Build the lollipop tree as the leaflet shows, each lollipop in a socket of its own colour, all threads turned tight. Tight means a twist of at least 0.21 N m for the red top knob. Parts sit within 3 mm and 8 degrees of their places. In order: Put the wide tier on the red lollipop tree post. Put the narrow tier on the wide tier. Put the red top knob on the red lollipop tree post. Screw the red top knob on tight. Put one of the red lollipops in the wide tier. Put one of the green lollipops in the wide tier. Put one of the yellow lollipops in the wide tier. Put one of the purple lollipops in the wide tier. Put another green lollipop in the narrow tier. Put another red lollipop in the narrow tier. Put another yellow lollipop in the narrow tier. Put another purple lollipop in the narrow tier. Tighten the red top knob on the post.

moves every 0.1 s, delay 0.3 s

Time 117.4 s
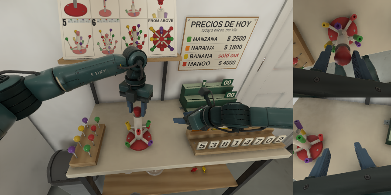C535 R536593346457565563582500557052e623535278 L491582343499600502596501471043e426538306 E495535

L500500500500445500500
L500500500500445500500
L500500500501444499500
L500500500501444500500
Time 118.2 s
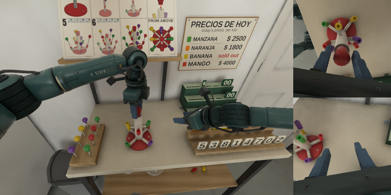C535 R536593346457565563582500557052e623535278 L491582343499600502522499598043e426537306 E495535

hold
hold
L500500500500500500482
hold
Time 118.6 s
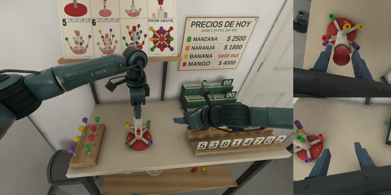C535 R536593346457565563582500557052e623535278 L491582343499600501483499598043e426537306 E495535

hold
hold
hold
hold
L500500501501512500500
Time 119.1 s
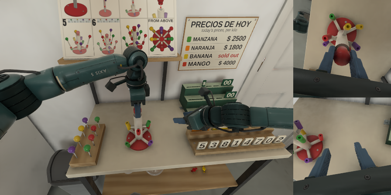C535 R536593346457565563582500557052e623535278 L491582343499600501483499598031e426537306 E495535

L500500501500534500500
L500500501500550500500
L500500501500555500500
L500500500500555500500
L500500500500555500500
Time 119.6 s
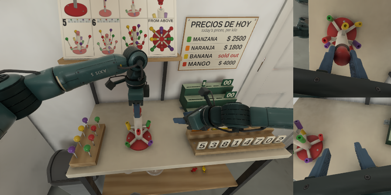C535 R536593346457565563582500557052e623535278 L491582343499600501515499599030e426537306 E495535

L500500500499556500500
L500500500499556501500
L499500500499555501500
L499500500500555501500
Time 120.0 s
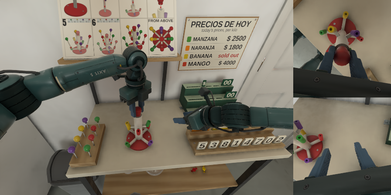C535 R536593346457565563582500557052e623535278 L491582343499600502576499565030e426537306 E495535

L499500500500556501500
L499500500500556501500
L499500500500555501500
L498500500500555502500
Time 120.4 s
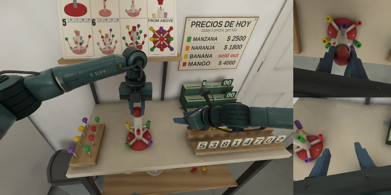C535 R536593346457565563582500557052e623535278 L491582343500600502599500488030e425538306 E495535

L498500500500555502500
L498500500500555502500
L498500500500555501500
L498500500500556501500
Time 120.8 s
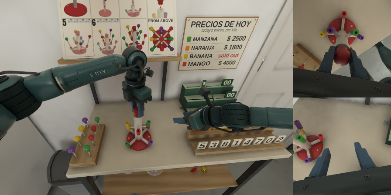C535 R536593346457565563582500557052e623535278 L491582343500600502550501413030e426538306 E495535

L498500501500556501500
L498500501500555501500
L498500501500555501500
L498500501500555501500
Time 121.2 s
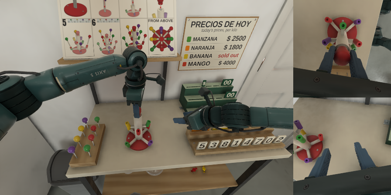C535 R536593346457565563582500557052e623535278 L491582343500600501480501402030e426538306 E495535

L498500501500555501500
L498500501500555501500
L499500501500556501500
L499500501500556501500
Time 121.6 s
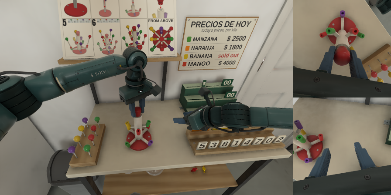C535 R536593346457565563582500557052e623535278 L491582342500600501410500457030e426538306 E495535

L499500501500555501500
L499500501500555501500
L499500501500543501500
L499500501500521501500
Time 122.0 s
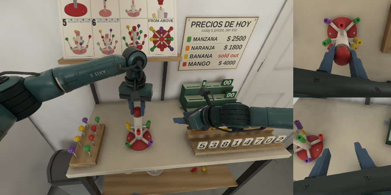C535 R536593346457565563582500557052e623535278 L491582342500600501407500537030e426538306 E495535

hold
L500500501501501501500
L500500501501500501500
hold
